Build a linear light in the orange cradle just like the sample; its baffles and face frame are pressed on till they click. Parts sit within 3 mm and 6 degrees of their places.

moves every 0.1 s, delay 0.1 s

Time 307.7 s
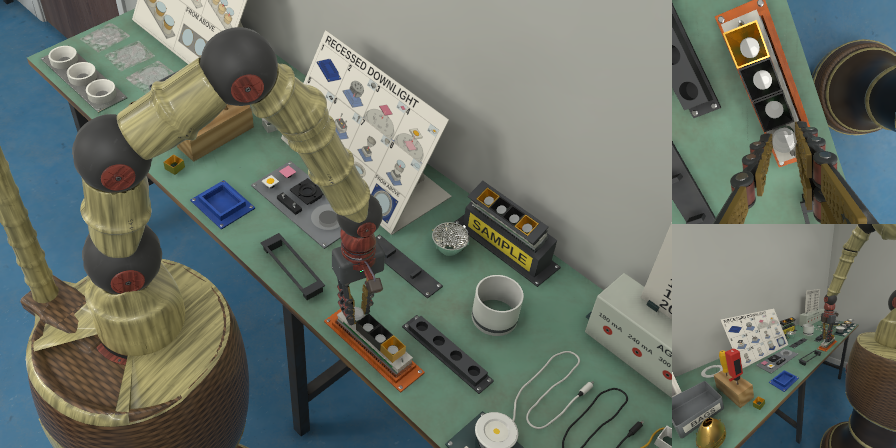C549 R507855508500600500409500459026e461693493

R499504499
R499504500
R499504500
R499505500
R499504500
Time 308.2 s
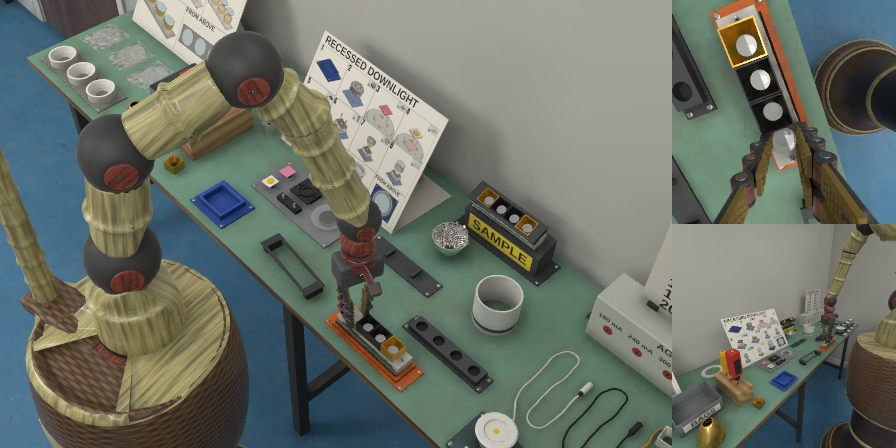C549 R506858508500600500409500459026e463695493

R499498500
hold
hold
hold
hold
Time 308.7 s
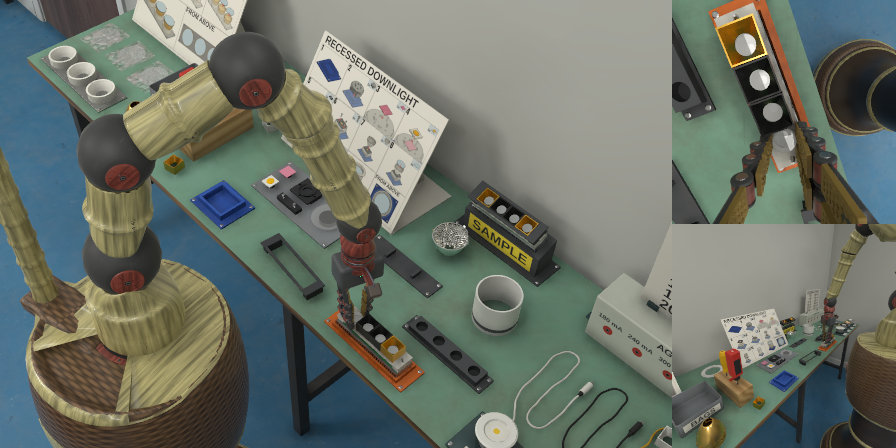C549 R506859508500600500409500459026e464695494

hold
R499498500500500500525
hold
hold
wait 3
R498499499
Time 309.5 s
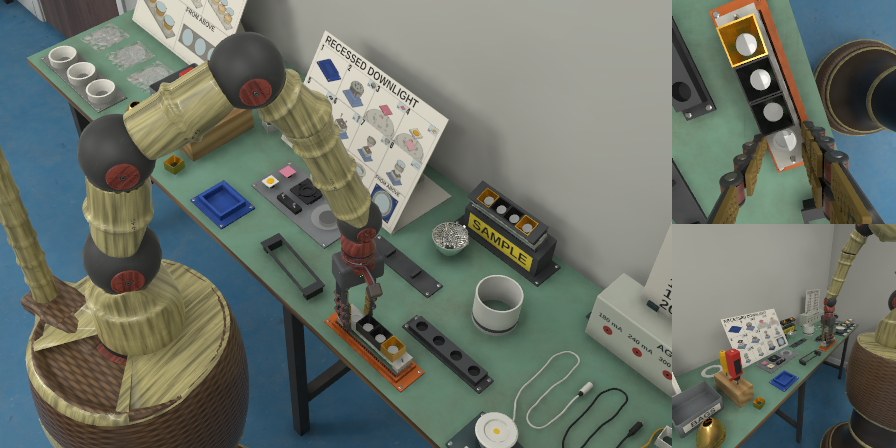C549 R507859508500600500409499459049e464695494

hold
hold
R498494501
R497487502
R492480507499496499500
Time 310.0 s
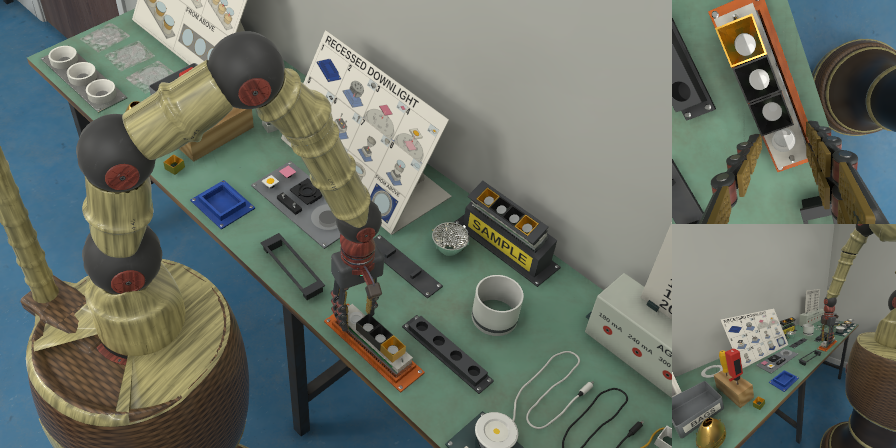C549 R506857508500600500409500459051e462694493

R484475513497492498500
R474478524495487497500
R465487533494483497500
R459496540493479496500
R455499543493476495500
